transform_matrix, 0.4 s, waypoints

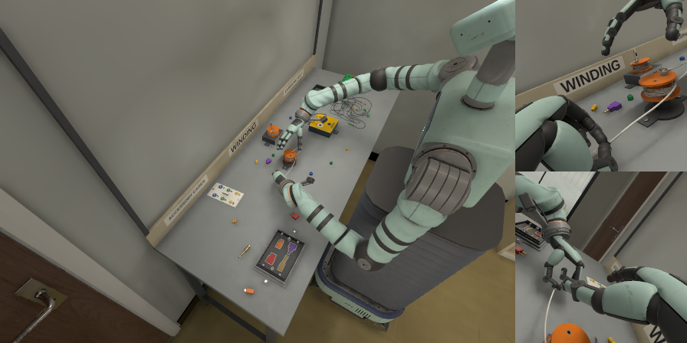R 496 3 100, -7 42 -91, 31 87 38, 50, tips 59 40 93, 20 104 96, 3 103 103. L 467 122 28, 14 -53 -84, -95 17 -26, 0, tips 15 -32 90, 16 -44 91, 6 -37 57. Base. Camera 163 737 906, 36 -52 -77, -85 -53 -3
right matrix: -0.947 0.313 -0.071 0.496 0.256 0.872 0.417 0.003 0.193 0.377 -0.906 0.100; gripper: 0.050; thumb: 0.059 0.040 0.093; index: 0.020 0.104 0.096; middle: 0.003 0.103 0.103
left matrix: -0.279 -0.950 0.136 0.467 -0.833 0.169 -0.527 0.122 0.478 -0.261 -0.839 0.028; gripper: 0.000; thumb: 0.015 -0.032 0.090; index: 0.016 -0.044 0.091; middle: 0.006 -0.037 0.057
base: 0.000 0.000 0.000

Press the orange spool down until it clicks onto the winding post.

right matrix: -0.946 0.316 -0.070 0.496 0.260 0.871 0.417 0.003 0.193 0.377 -0.906 0.100; gripper: 0.023; thumb: 0.050 0.083 0.065; index: 0.020 0.109 0.092; middle: 0.003 0.121 0.092
left matrix: -0.280 -0.950 0.136 0.467 -0.833 0.169 -0.527 0.122 0.478 -0.261 -0.839 0.028; thumb: 0.015 -0.033 0.089; index: 0.017 -0.041 0.089; middle: 0.005 -0.037 0.056
